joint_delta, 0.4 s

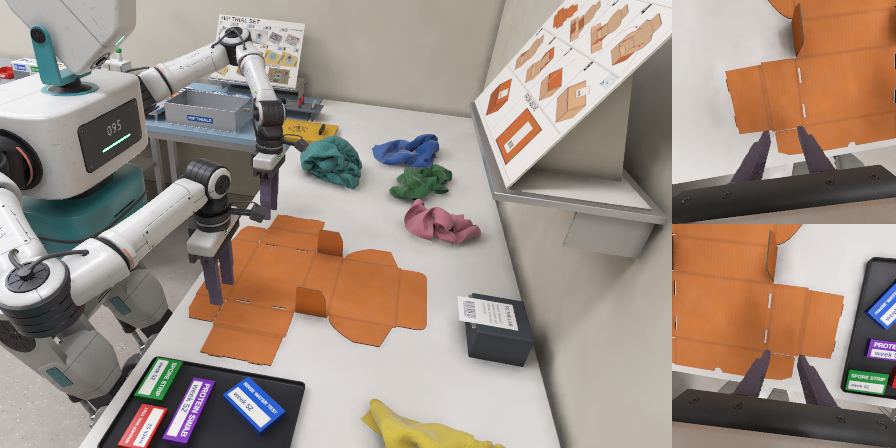R joints 78 40 -73 112 -95 98 -109, 418 -137 76, 1 7 -100, -2 -100 -7, 50. L joints 121 44 -126 113 -72 67 -122, 420 195 75, 1 -7 -100, -1 -100 7, 50. Torso joints 315. Base. Camera 717 -814 695, -10 84 -53, 98 16 8

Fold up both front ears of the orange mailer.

R440541469590450456545500 L423556517591387486577500 T502 B500500500
